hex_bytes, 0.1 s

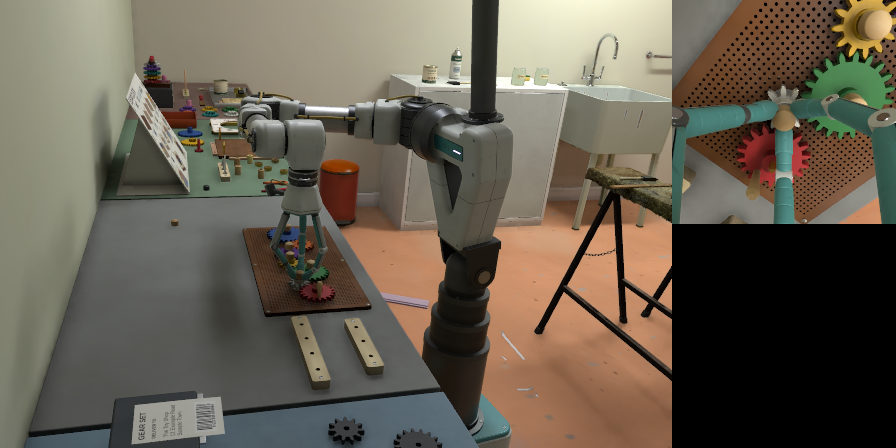R -43 586 1167, 0 100 0, 89 0 46, 12, tips 0 -12 197, 10 6 199, -12 7 198. Base. Camera 625, 2 37 93, 100 -6 0

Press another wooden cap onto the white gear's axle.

800800800800800800D7C8008008008047F37F97FC81080A800800800
